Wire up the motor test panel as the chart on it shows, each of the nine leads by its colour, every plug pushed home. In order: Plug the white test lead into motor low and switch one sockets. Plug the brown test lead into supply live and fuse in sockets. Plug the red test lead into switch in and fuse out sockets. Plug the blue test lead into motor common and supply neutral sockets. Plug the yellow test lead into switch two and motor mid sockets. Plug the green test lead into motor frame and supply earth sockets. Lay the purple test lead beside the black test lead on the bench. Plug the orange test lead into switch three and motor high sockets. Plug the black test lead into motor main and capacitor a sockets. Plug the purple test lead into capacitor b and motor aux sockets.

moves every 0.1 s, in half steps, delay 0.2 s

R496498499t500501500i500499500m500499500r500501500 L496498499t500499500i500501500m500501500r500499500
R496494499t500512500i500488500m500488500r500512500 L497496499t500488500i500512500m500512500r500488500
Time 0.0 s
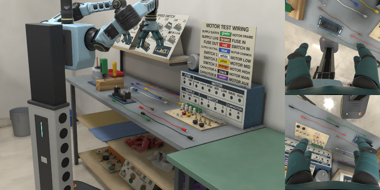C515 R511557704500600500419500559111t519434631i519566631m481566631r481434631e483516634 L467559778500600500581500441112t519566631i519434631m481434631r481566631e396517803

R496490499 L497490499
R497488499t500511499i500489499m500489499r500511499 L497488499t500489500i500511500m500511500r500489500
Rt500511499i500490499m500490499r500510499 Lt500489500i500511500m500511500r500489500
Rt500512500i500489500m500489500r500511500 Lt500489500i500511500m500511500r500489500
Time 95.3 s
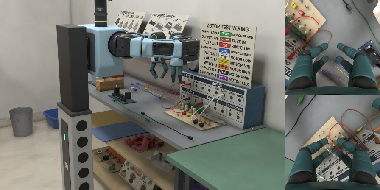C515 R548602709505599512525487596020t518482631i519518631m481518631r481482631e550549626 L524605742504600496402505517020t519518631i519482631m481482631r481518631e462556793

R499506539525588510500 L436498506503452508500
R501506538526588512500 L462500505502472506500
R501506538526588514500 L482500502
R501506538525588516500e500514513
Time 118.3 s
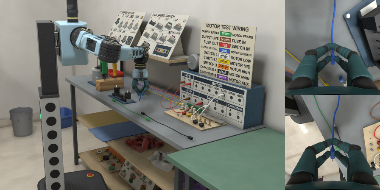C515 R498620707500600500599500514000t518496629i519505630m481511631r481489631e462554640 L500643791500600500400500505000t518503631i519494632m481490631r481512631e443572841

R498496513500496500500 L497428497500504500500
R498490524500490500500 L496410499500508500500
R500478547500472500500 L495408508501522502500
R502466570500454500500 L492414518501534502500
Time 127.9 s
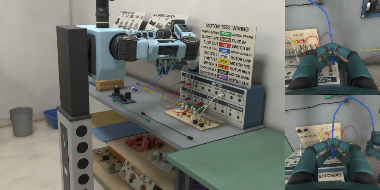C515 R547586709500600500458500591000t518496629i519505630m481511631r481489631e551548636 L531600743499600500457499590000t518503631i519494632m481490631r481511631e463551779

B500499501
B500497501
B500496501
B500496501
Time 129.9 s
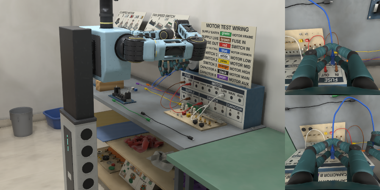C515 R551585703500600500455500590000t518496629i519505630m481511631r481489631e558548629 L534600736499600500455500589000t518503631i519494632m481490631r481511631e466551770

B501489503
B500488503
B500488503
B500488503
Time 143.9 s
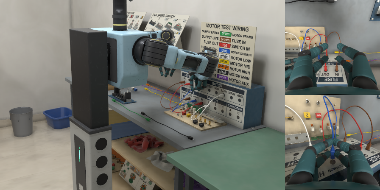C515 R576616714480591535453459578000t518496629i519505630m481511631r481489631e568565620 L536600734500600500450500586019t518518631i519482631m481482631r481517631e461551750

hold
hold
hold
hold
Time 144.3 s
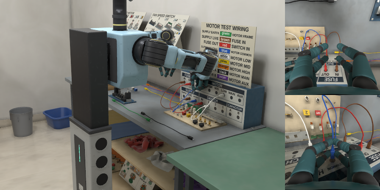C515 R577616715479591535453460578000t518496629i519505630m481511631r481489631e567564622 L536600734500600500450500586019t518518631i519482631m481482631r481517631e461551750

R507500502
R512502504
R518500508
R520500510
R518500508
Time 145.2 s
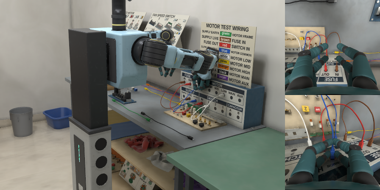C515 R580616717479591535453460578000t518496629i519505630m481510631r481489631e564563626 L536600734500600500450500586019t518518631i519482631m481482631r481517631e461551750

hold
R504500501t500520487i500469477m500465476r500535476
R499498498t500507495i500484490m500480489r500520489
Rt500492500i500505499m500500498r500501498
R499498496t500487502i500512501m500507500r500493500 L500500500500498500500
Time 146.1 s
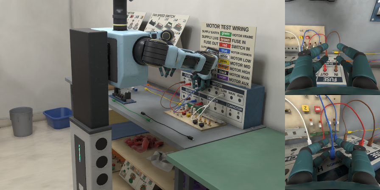C515 R580616717480592535453460579016t518483631i519515630m481517631r481483631e566563625 L536601735501600499446501584019t518518631i519482631m481482631r481517631e461551750

R470454422494506500500i500501500m500499500r500501500 L471526542484420480500
R473458397487512498500 L469526545482414479500
R478470370480518499500 L470528547478412480500
R484478350476522498500 L469528545474412480500
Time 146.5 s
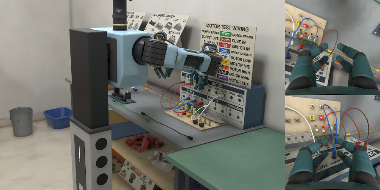C515 R575609708481592534454461580019t518482632i519518631m481519631r481481632e572562615 L532605741512599495420513558019t518518631i519482631m481482631r481517631e451553752

R488486338473526497500 L469528545470412481500
R490488336471528496500 L468530546468414482500
R489490334471528496500e510476388 L468528548464414483500
R490488336471528496500 L468530548462416484500
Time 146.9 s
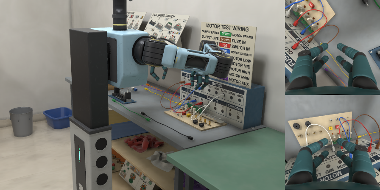C515 R573605684488596525465472589019t518482632i519518631m481518631r481482631e578561597 L528609749527596490404528509019t518518631i519482631m481482631r481517631e438555752

R491488335472530493500 L468530548459416487500
R492488337474530492500 L470530547457418488500
R492490350476526492500 L470528547453420487500
R491492369478524493500 L470528547451422488500
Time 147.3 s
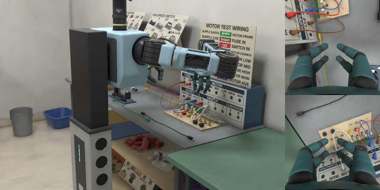C515 R572604657495599512480487597019t518482632i519518631m481518631r481482631e579557577 L523614757541590486415531457019t518518631i519482631m481482631r481517631e427555749

R493494405482516496500 L468528548449426489500
R495496440487512498500 L470528547448430491500
R497498469 L474524541454440491500
R499500485496502499500 L480520533462454495500
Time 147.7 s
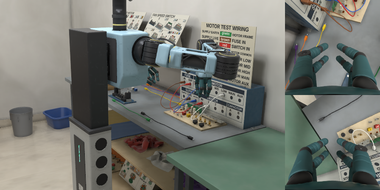C515 R571602637500600502492498600019t518482632i519518631m481518631r481482631e575554561 L519619764553583482445518418019t518518631i519482631m481482631r481517631e421554748

R500500494 L487512517477472496500
L494504506489486498500
hold
hold
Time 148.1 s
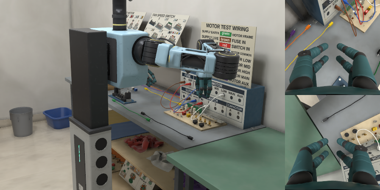C515 R571602635500600500493500600019t518482632i519518631m481518631r481482631e574554558 L516622770561577480468501405019t518518631i519482631m481482631r481517631e419554747

hold
L520510510t500497499i500505499m500505499r500495499
L545524524t500488495i500517493m500518493r500483493e552526515
L578542540500498500500t500495498i500508497m500508497r500493497e588540521
L602556546501492497500t500489496i500517492m500517492r500483492
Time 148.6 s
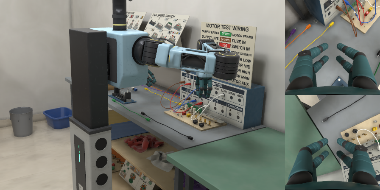C515 R571602635500600500493500600019t518482632i519518631m481518631r481482631e574554559 L516623770561577480469500405018t518517631i519483631m481482631r481517631e419555747

L613564536501478491500t500505503i500493503m500493503r500507503
L612568517501464485500i500491504m500492504r500508504
L605566496500452477500
L596558482499450475500t500502501
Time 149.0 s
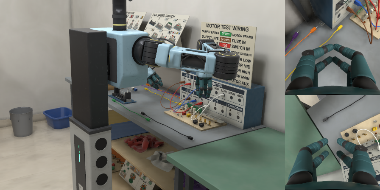C515 R571602635500600500493500600019t518482632i519518631m481518631r481482631e574554559 L531631777563576481472499404000t518509628i519495627m481493627r481507627e435562750

L584546480501458478500
L574534486501472485500
L555530493501486491500
L535530496501494496500
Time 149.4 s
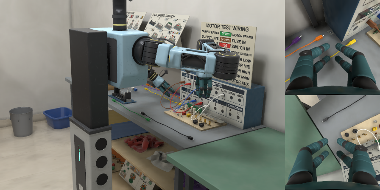C515 R571602635500600500493500600019t518482632i519518631m481518631r481482631e574554558 L548641777574567498497500400012t518515631i519486631m481486631r481514631e445570748

L516528498
L506522498
L499514498
L499506498
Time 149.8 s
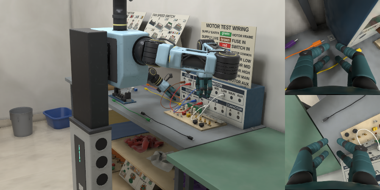C515 R571602635500600500493500600019t518482632i519518631m481518631r481482631e574554559 L556646776576565502503500400013t518514631i519486631m481486631r481514631e451575746

hold
hold
L487502494
L475502490
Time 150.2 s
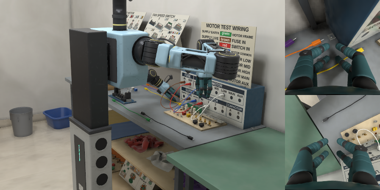C515 R571602635500600500493500600019t518482632i519518631m481518631r481482631e574554559 L556648776577564503503500400013t518514631i519486631m481486631r481514631e452576746

L456502484
L442502481499500503500e453476513
L433502480498500507500
L430502478498500511500
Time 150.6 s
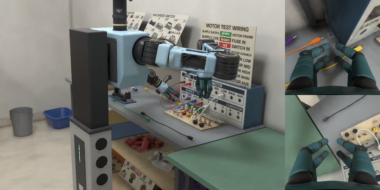C515 R571602635500600500493500600019t518482632i519518631m481518631r481482631e574554559 L553648775577564503504500400013t518514631i519486631m481486631r481514631e449575746

L429502479499500515500
L427504480498500518500r500501500
L426504482499500520500
L426504484499500520500
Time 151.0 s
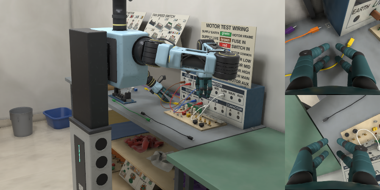C515 R571602635500600500493500600019t518482632i519518631m481518631r481482631e574554559 L542648772574568503504500400013t518514631i519486631m481486631r481514631e441569749

L427504486499502520500
L430504489498502518500r500501501
L442502493497500516500m500499500
L456496495498500511500
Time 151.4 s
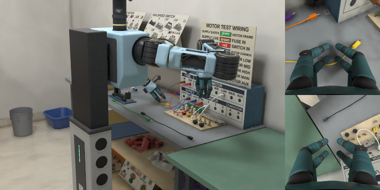C515 R571602635500600500493500600019t518482632i519518631m481518631r481482631e574554559 L531648770567575503504501400013t518514631i519486631m481486631r481514631e434562750

L474484499499502509500r500502501
L488470502503506508500
L494454502510516511500r500501500
L494446500518528519500m500501500r500499499
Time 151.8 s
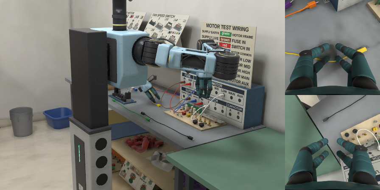C515 R571602635500600500493500600019t518482632i519518631m481518631r481482631e574554559 L523648769561579502504500400013t518514631i519486631m481485631r481515631e429559749

L487438498527546528500
L478436499533560537500
L474436499535572543500
L471436498533578545500e515472507
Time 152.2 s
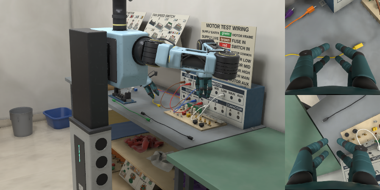C515 R571602635500600500493500600019t518482632i519518631m481518631r481482631e574554559 L521640770554584502490508401013t518514631i519486631m481485631r481515631e427556749

L471436498529582545500
L471436496523584547500
L471436496517584547500
L471438498512582545500
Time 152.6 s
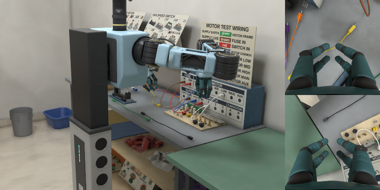C515 R571602635500600500493500600019t518482632i519518631m481518631r481482631e574554559 L517630770533594501448519417013t518514631i519485631m481486631r481514631e429552750

L476446498507572538500
L480458497505558530500
L488474496503536520500
hold
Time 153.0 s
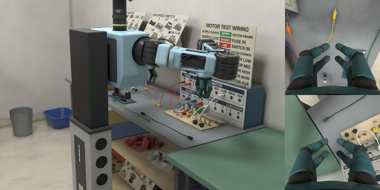C515 R571602635500600500493500600019t518482632i519518631m481518631r481482631e574554559 L512620769509600500413508451013t518514631i519485631m481486631r481514631e434550751

hold
hold
L497498499
hold
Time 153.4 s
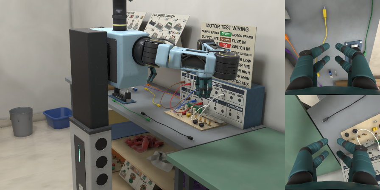C515 R571602635500600500493500600019t518482632i519518631m481518631r481482631e574554559 L510617769500600500406501465013t518514631i519485631m481486631r481514631e436549752

hold
R493500522500514500500 L517498483500512500500
R488502549500528500500 L538500465500526500500
R482504585500548500500e529508592 L568500441500544500500
R479506612500562500500 L588500426500558500500
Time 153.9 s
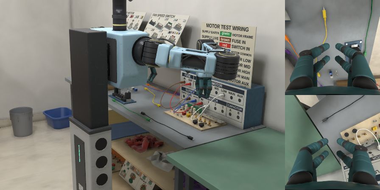C515 R570602636500600500496500600019t518482632i519518631m481518631r481482631e574554559 L511617768500600500405500468013t518514631i519485631m481486631r481514631e436549752

R473508631502574499500 L600498413500566500500
R470508641502580499500 L602498410500568500500e602498493
R468508646504582499500 L589498421500560500500e590496489
R468506648502582499500 L569498437499548498500
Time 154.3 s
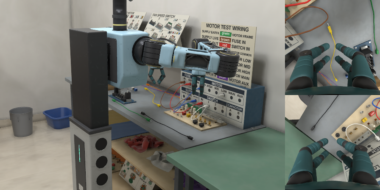C515 R567604655500600499531501595019t518482632i519518631m481518631r481482631e579556577 L525617757500600500400500499013t518514631i519485631m481486631r481514631e448549752

R468506648504584499500 L541498462499530498500
R466506648504584499500 L520498478
R468508646503582497500 L507498491
R469508639503578497500
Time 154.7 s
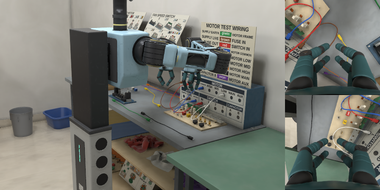C515 R562605679499600499571502571019t518482632i519518631m481518631r481482631e577558602 L537617747500600500403500525013t518514631i519485631m481486631r481514631e460549751

R474506616503566497500e437492608
R479504590504552499500e444490582 L499498498500500500500
R487500553504532499500e463490552
R494500525 L499498496
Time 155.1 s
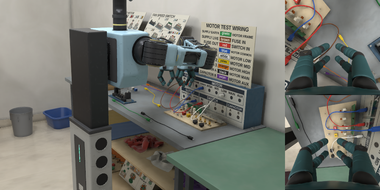C515 R558606701499600498594501535019t518482632i519518631m481518631r481482631e568558624 L537617747500600500403500526013t518514631i519485631m481486631r481514631e462549750

R498498505504506499500
hold
hold
hold
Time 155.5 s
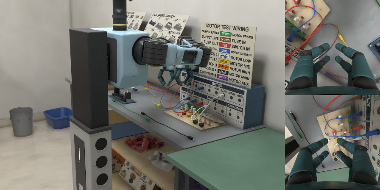C515 R556607706500600500597500525019t518482632i519518631m481518631r481482631e563556630 L537617746500600500404500526013t518514631i519485631m481486631r481514631e462549750

B500503501
B501511502
R499500498 B502523505
R497500503 B503536507
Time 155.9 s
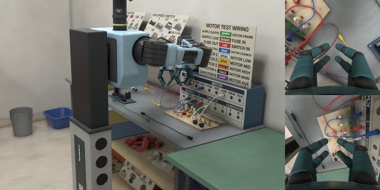C515 R556607707500600500597500525019t518482632i519518631m481518631r481482631e563556630 L537617747500600500403500526013t518514631i519485631m481486631r481514631e461549751

B503546510
B503553511
B504557512
B504557512
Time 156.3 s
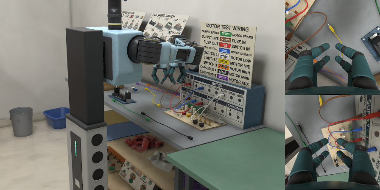C515 R547607723500600500596500528019t518482632i519518631m481518631r481482631e556556644 L526617762500600500403500524013t518514631i519485631m481486631r481514631e452549762

B504554511
B503548510
B503539508
B502527506
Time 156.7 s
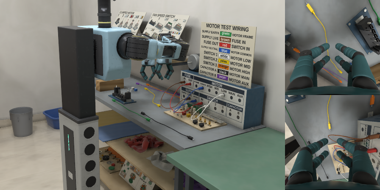C515 R531607746500600500595500531019t518482632i519518631m481518631r481482631e544556667 L510617785500600500402500521013t518514631i519485631m481486631r481514631e436549782

B501514503
hold
hold
hold
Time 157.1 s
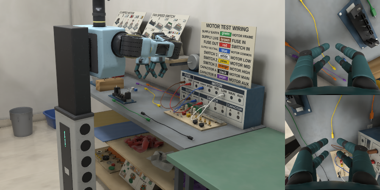C515 R524607755500600500595500532019t518482632i519518631m481518631r481482631e537557678 L502617794500600500402500519013t518514631i519485631m481486631r481514631e427549792

hold
hold
hold
hold
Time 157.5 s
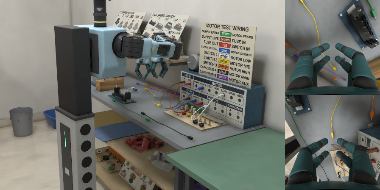C515 R525607754500600500595500532019t518482632i519518631m481518631r481482631e537556678 L503617793500600500402500519013t518514631i519485631m481486631r481514631e427549792

hold
R500522494500498500500
R498548494
R498584494500494500500
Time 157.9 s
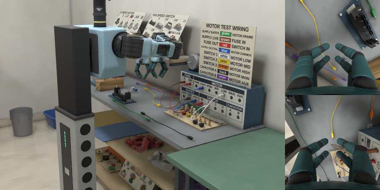C515 R525607754500600500595500532019t518482632i519518631m481518631r481482631e537556678 L503617793500600500402500519013t518514631i519485631m481486631r481514631e427549792

R498608494500494500500
R499624492502492499500
R498630490502492499500
R499626492502492499500e478550497
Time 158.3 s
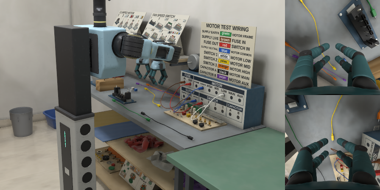C515 R525620754500600499594501535019t518482632i519518631m481518631r481482631e536562678 L503617793500600500402500519013t518514631i519485631m481486631r481514631e427549792

R499616492e474544505
R498598494
R499578496
R501556496
